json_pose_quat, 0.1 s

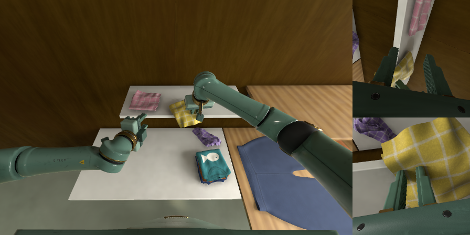R 553 -86 1178, 35 5 -94, -13 99 0, 16. L 458 131 1216, 91 -21 -37, 37 -2 93, 38. Base. Head 0 48. Camera 92 0 1645, 67 0 -74, 0 -100 0
{"right": {"position": [0.553, -0.086, 1.178], "rotation": [0.179, -0.065, 0.982, 0.011], "gripper": 0.016}, "left": {"position": [0.458, 0.131, 1.216], "rotation": [0.451, 0.628, 0.537, 0.337], "gripper": 0.038}, "base": [0.000, 0.000, 0.000], "head": [0.002, 0.836]}

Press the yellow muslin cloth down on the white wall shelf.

{"right": {"position": [0.552, -0.087, 1.172], "rotation": [0.174, -0.066, 0.982, 0.008]}, "left": {"position": [0.459, 0.131, 1.216]}}
